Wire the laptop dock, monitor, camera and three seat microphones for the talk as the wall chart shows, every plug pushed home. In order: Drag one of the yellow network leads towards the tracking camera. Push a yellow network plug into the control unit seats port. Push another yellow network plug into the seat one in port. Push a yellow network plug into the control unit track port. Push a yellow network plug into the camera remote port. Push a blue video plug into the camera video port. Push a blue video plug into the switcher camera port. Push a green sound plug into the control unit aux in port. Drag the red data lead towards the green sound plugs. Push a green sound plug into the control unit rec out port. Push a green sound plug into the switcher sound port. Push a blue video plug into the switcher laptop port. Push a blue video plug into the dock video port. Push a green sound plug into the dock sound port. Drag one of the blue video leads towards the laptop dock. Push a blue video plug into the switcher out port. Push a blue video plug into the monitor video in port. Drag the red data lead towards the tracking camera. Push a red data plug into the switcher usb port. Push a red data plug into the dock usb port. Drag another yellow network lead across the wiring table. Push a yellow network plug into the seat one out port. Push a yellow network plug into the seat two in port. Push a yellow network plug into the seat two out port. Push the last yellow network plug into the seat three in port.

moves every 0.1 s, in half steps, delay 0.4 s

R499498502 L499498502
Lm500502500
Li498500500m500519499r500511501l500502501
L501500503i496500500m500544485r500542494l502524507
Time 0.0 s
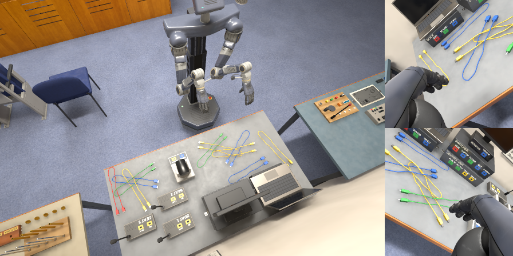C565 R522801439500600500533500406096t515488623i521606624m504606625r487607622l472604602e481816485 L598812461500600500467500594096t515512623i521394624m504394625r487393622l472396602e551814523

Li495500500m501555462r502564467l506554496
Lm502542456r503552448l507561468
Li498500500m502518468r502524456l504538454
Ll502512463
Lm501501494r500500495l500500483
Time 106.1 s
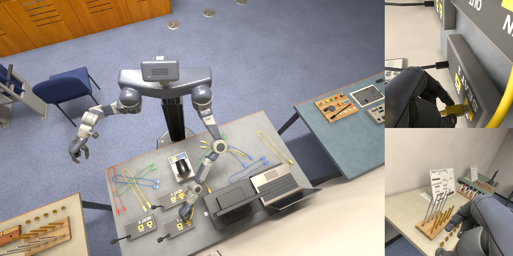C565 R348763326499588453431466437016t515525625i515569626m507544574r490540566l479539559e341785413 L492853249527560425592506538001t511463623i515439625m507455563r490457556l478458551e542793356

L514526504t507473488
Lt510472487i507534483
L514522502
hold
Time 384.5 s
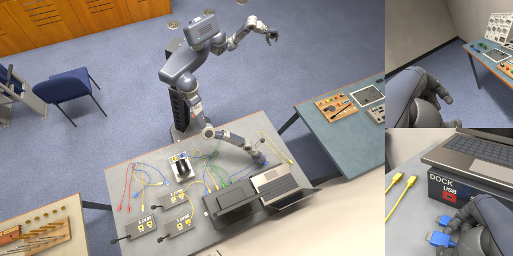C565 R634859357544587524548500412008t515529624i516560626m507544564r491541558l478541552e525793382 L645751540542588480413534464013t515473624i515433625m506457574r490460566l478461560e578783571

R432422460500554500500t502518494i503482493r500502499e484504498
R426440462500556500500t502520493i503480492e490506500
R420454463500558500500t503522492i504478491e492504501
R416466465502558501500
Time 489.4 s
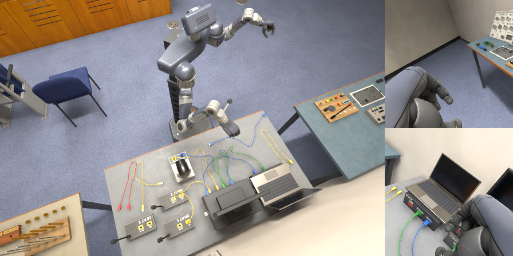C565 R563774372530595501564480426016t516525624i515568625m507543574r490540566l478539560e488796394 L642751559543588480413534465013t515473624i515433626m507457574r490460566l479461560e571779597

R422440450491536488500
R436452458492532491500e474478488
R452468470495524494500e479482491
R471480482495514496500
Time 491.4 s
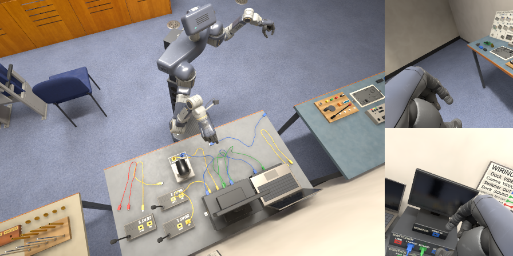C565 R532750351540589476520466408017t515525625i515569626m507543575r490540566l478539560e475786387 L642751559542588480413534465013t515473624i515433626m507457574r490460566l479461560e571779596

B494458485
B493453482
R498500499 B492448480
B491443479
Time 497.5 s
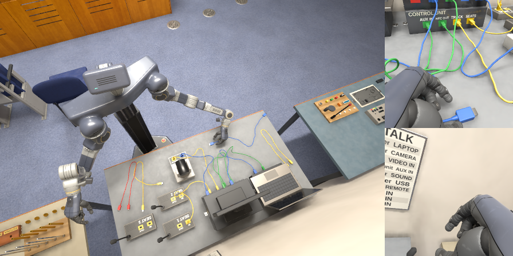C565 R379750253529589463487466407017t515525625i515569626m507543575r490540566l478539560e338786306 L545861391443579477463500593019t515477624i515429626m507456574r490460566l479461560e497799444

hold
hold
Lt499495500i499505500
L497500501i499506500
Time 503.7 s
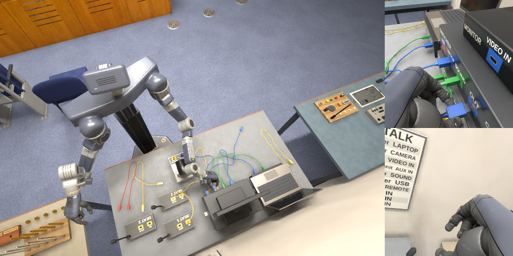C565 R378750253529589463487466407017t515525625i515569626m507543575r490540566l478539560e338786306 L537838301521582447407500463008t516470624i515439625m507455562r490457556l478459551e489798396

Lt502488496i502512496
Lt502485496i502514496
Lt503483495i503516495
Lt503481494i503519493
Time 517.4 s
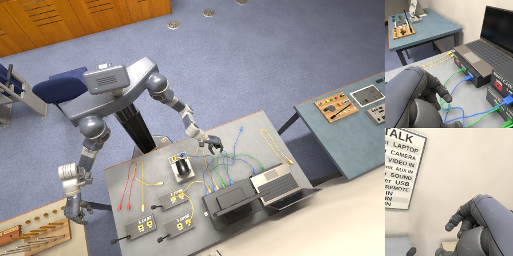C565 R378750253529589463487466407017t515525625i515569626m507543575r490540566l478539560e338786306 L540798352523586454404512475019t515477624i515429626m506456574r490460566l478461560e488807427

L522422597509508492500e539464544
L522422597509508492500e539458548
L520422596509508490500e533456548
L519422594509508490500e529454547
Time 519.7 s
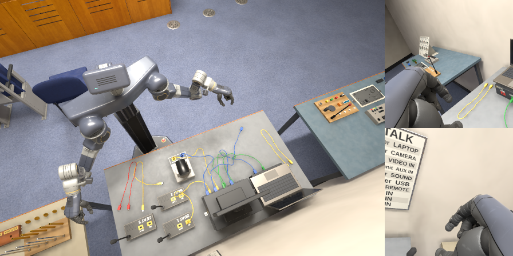C565 R379750253529589463487466407017t515525625i515569626m507543575r490540566l478539560e338786306 L553751409533588466406534497019t515477624i515429626m506456574r490460566l478461560e504787455

B507545525
B508552528
B508557531
B508560533
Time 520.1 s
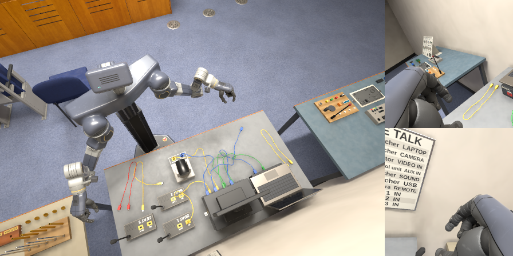C565 R388751256530588465489466407017t515525625i515569626m507543575r490540566l478539560e347786309 L558750416534588468406535495019t515477624i515429626m506456574r490460566l478461560e509787461

B509563535
B509565536
B509564535
B509562534
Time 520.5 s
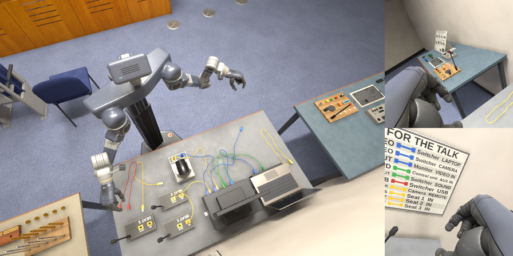C565 R420750268533589467498466406017t515525625i515569626m507543575r490540566l478539560e374786317 L576751443537588471407534487019t515477624i515429626m506456574r490460566l478461560e523787483

B509559532
B508554530
B507548526
B506540523
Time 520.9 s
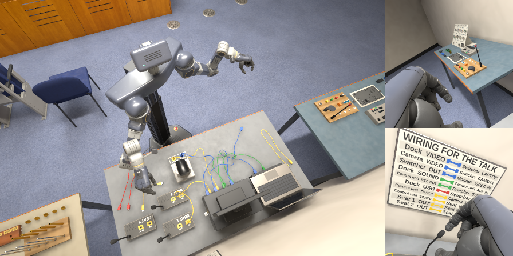C565 R462750291536589471509466406017t515525625i515569626m507543575r490540566l478539560e414786335 L597751483540588475409534476019t515477624i515429626m506456574r490460566l478461560e540787519

B505532518
B503523513
B502514507
hold
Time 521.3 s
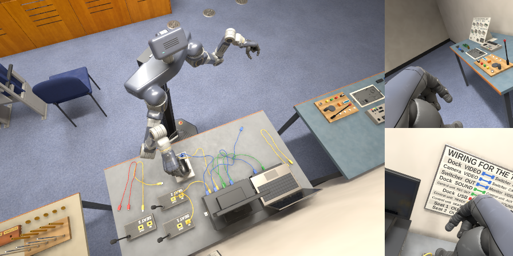C565 R489750308538589474516466408017t515525625i515569626m507543575r490540566l478539560e433786346 L608751510541588478411534469019t515477624i515429626m506456574r490460566l478461560e547787538

hold
hold
hold
hold
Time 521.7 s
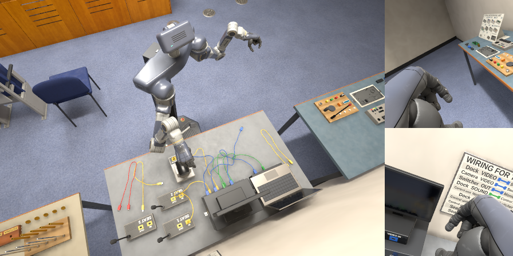C565 R502750319539589475520465408017t515525625i515569626m507543575r490540566l478539560e445786354 L612751525542588480413534465019t515477624i515429626m506456574r490460566l478461560e551787550

hold
hold
hold
hold
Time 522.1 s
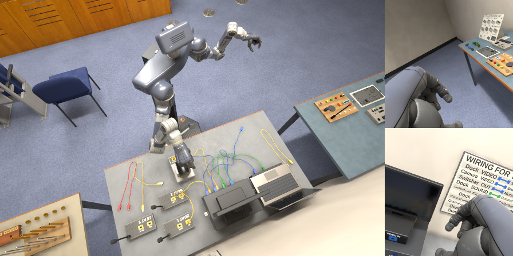C565 R501751317540589476520466408017t515525625i515569626m507543575r490540566l478539560e445786354 L612750523543588480413534465019t515477624i515429626m506456574r490460566l478461560e550787550

R512500517501490498500t500499500
R529504538501480498500t500498500i500501500
R549518558504476498500
R564536572510476497500
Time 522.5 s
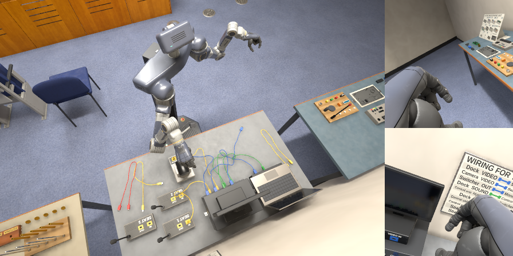C565 R502750318540589475520466408017t515525625i515569626m507543575r490540566l478539560e445786354 L612751524542588480413534465019t515477624i515429626m506456574r490460566l478461560e550787550

R573548579511476496500e532536524
R573554579511476496500e529542535
R572558578511478496500e528546542
R572562578512480497500e529546548
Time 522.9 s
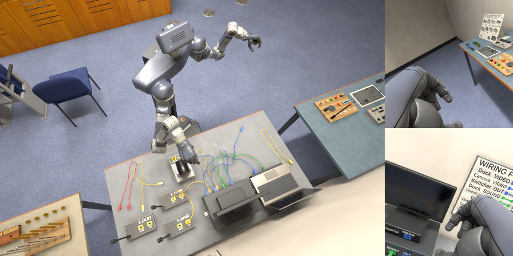C565 R508752325543588482530467411018t515523624i515570626m507544575r490540566l478539560e448788355 L612751524543588480413534465019t515477624i515429626m506456574r490460566l478461560e550787550

R572564578512480497500e525546552
R571564575512480497500e520544556
R572568573511480499500e515542559
R571570572510480497500e512538560
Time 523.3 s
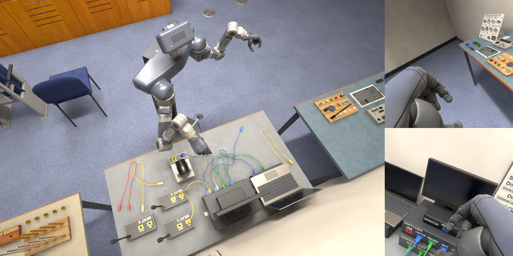C565 R525764342547588497545473415019t515523624i515570626m507544575r490540566l478539560e455796362 L612751524543588480413534465019t515477624i515429626m506456574r490460566l478461560e550787550

R569572571511480499500e508534559
R569572568511480499500e505526552
R570574566511482499500
R570576564510482500500
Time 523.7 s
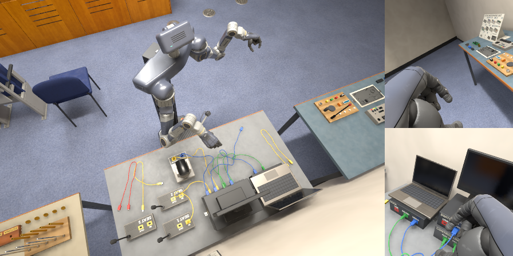C565 R541778359548587512557480420019t515523624i515570626m507544575r490540566l478539560e460806374 L612751524543588480413534465019t515477624i515429626m506456574r490460566l478461560e550787550

R570578564510482500500
R568582562510482500500
R568584560512482501500
R567586557512482501500e519496492
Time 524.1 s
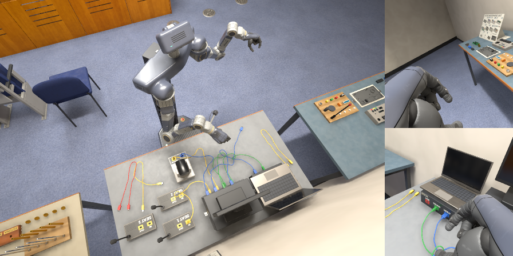C565 R557794375546585526568486428019t515523624i515570626m507544575r490540566l478539560e461812385 L612751524543588480413534465019t515477624i515429626m506456574r490460566l478461560e550787550

R565588553510482500500e523492483
R564590552510482500500
R562592548512482501500
R559596545509482502500
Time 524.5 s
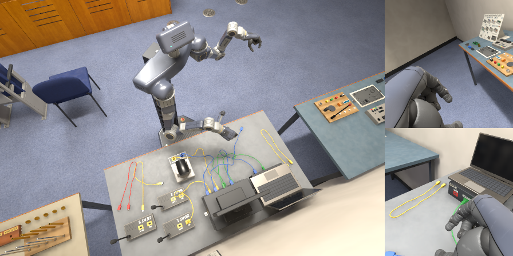C565 R572812390540583539578492438019t515523624i515570626m507544575r490540566l478539560e464813389 L612751524543588480413534465019t515477624i515429626m506456574r490460566l478461560e550787550

R552598537507486500500
R543594533504490501500
R529574522
R516552512
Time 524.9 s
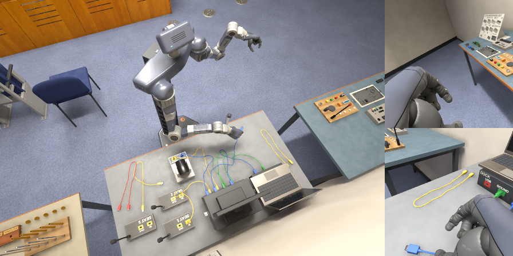C565 R586832403532580551586498449019t515523624i515570626m507544575r490540566l478539560e471811386 L612751524543588480413534465019t515477624i515429626m506456574r490460566l478461560e551787550

R505526504
hold
R498498496
hold
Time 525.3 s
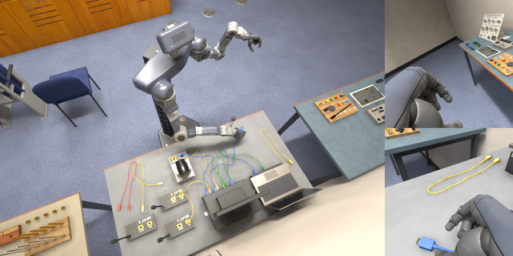C565 R596852411526579556590501457019t515523624i515570626m507544575r490540566l478539560e480808385 L612751524542588480413534465019t515477624i515429626m506456574r490460566l478461560e551787550

R500502500
R507518513
R513534525
R515536527500500497500e529490505
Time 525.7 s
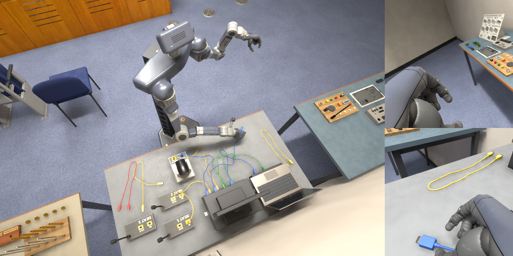C565 R597856412527579556590500456019t515523624i515570626m507544575r490540566l478539560e481808385 L612751524543588480413534465019t515477624i515429626m506456574r490460566l478461560e551787550

R513530520
R508524516
R505518514
R502510507
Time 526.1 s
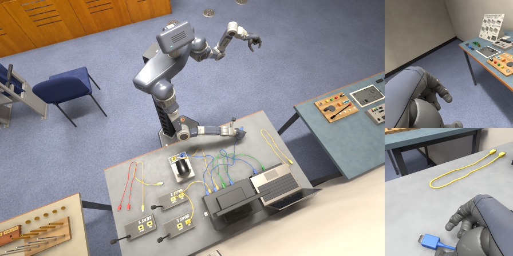C565 R598860415526579556590501456019t515523624i515570626m507544575r490540566l478539560e484808386 L612751524543588480413534465019t515477624i515429626m506456574r490460566l478461560e551787550

R499502502
hold
hold
Rt500505500i500495500
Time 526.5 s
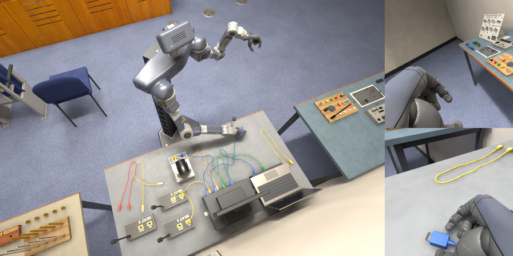C565 R601866419527579555590500456019t515523624i515570626m507544575r490540566l478539560e488806388 L612751524542588480413534465019t515477624i515429626m506456574r490460566l478461560e550787550

Ri500494500
Rt499506500i500494500
Rt499505500i500494500
Rt499505500i500494500
Rt499505500i501493500
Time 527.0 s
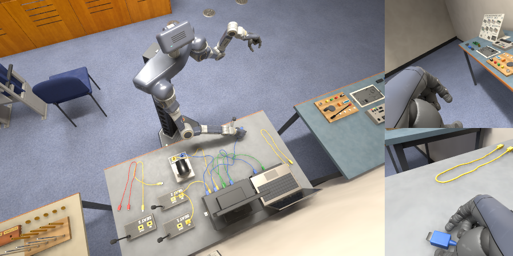C565 R601866419527579556590500456016t516525625i515568626m507544575r490540566l478539560e489806388 L612751524543588480413534465019t515477624i515429626m506456574r490460566l478461560e550787550

Rt500504498i501494498
Rt500513496i502486495m500500497r500500498l501501498
Rt501521492i503480491r500500497
Rt500517495i502485495m500500497l501500497
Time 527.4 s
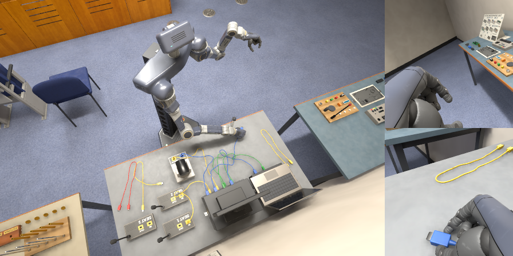C565 R601866419527579555590499456009t516529625i515563626m507544575r490540566l478539560e489806388 L612751524543588480413534465019t515477624i515429626m506456574r490460566l478461560e550787550

Rt501519494i503484494m500500497r500500497l501500497
Rt500511497i502490497m500500497r500500497
Rt500510497i502491497m500500497r500500497l500500498
Ri501491497m500500497r500500497l500500498
Rm500500497l500500498
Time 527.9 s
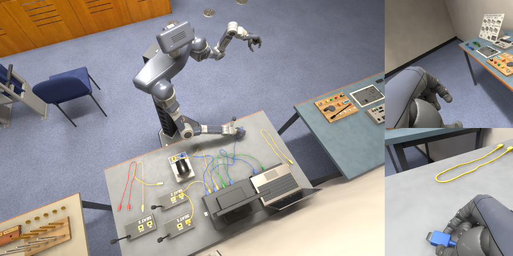C565 R601866419527579555590500456007t516530624i516560625m507544572r490540563l479540558e489806388 L612751524542588480413534465019t515477624i515429626m506456574r490460566l478461560e550787550

R497494500m500500497r500501497l500501498
R497474500
R497448500m500500497l500501498
R497418500
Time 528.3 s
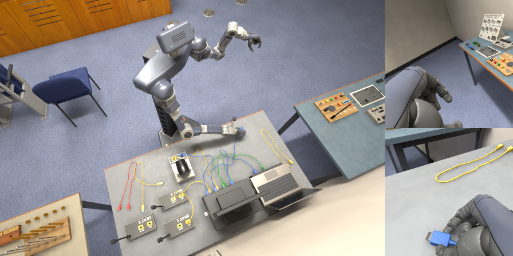C565 R601866419527579555590500456008t516530624i516561626m507544568r490540560l479539555e489806388 L612751524542588480413534465019t515477624i515429626m506456574r490460566l478461560e550787550

R496398499m500501498r499501499
R496388499t501511497i502489496l500501499e499492482
R496384499t501513496i502487495r500501499
R496388499t501516496i503485495r500502499
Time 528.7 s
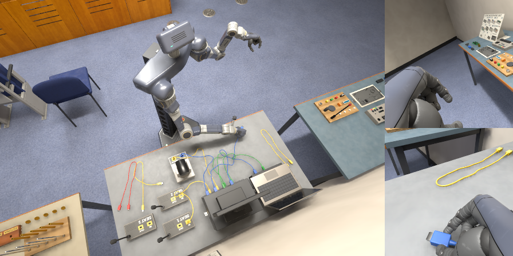C565 R601861419527579555590500456008t516530624i515561625m507544565r490541557l479541553e487807388 L612751524542588480413534465019t515477624i515429626m506456574r490460566l478461560e550787550

R496396499t501518494i503483494
R494420501t501520493i503481493
R497444500t501513497i502487496m500500499
R497472500t501510498i502489497
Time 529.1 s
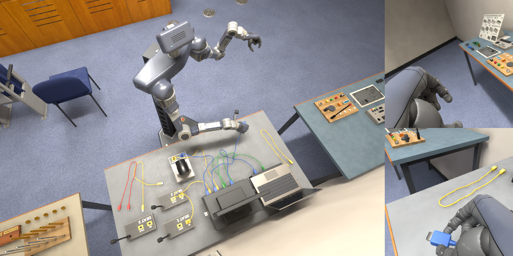C565 R601838419528579555590499456008t516530624i516561625m507545563r490542556l478542551e486806385 L612751525543588480413534465019t515477624i515429626m506456574r490460566l478461560e550787550

R497490500t501509498i502490497
hold
Ri501490497
hold
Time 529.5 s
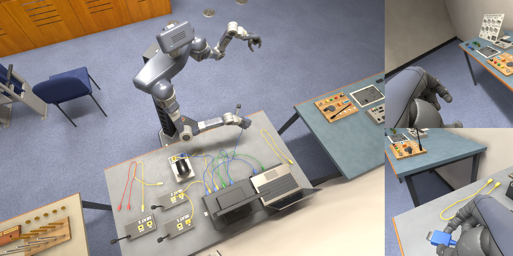C565 R600820419528579555590499456007t516531624i515561625m507545563r490543556l478542551e489804382 L612751524542588480413534465019t515477624i515429626m506456574r490460566l478461560e550787550

hold
hold
hold
R497498498
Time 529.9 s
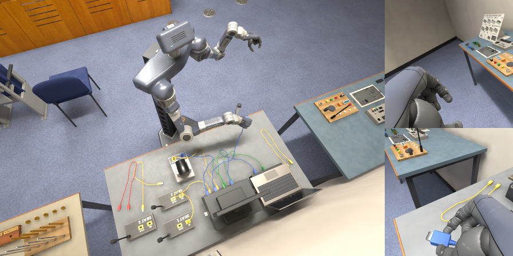C565 R600819419527579555590500456008t516530624i516561626m507545562r490543556l478542551e489803382 L612751524542588480413534465019t515477624i515429626m506456574r490460566l478461560e550787550

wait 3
B501501497
B505503489
R498500499 B511505476
B517507464
B522510453
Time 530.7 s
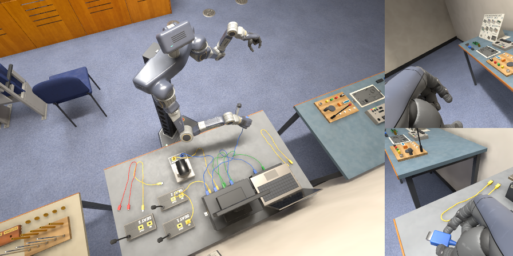C565 R600819419527579555590500456008t516530624i516561626m507545562r490543556l478542551e489803382 L612751524542588480413534465019t515477624i515429626m506456574r490460566l478461560e550787550

B526512443
B530513435
Rt502510497 B533514429
B534515425
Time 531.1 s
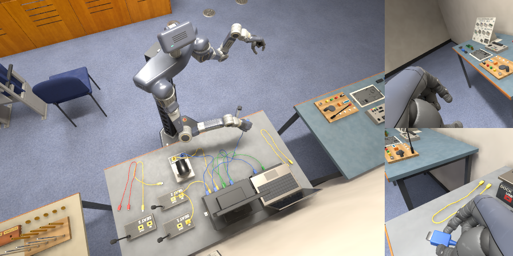C565 R601819410531579553587499450008t516530624i516561626m507545562r490543556l478542551e488803380 L619751515541588477411534471019t515477624i515429626m506456574r490460566l478461560e560787544

B535515423
B535515424
B534514427
B531513432
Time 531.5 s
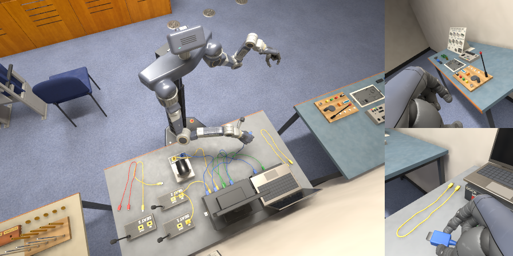C565 R601819384541579547576499435008t516530624i516561626m507545562r490543556l478542551e485803376 L640751483536588470407534488019t515477624i515429626m506456574r490460566l478461560e586787523

B528512439
B524511447
B520509457
B514507468
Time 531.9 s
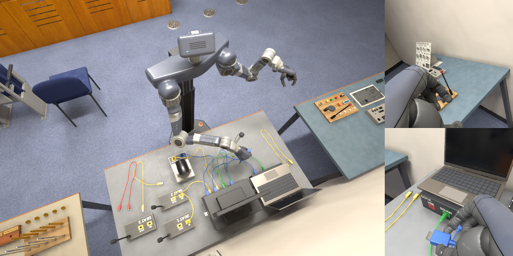C565 R595819352550579536559500419008t517530624i516561626m507545562r490543556l478542551e479803372 L655751440528588462406534510019t515477624i515429626m506456574r490460566l478461560e612787492

B508504481
B503502492
hold
hold
